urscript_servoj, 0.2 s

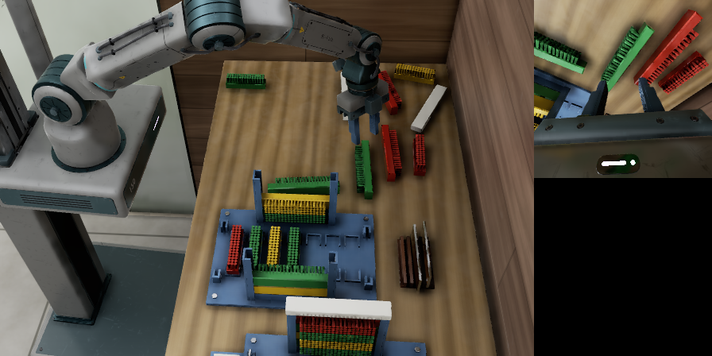R joints 5 54 35 81 -48 56 -87, 667 137 923, 12 -14 -98, 73 68 -1, 44. Torso joints 564. Base. Camera 636 -889 1928, -13 65 -75, 99 15 -4
servoj([0.0849, 0.9477, 0.6121, 1.4170, -0.8310, 0.9712, -1.5160])
rq_move(152)
set_torso([0.564])
set_base([0.000, 0.000, 0.0000])

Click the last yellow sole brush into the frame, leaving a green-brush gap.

servoj([-0.0023, 1.0494, 0.6103, 1.2822, -0.8642, 0.9868, -1.5854])
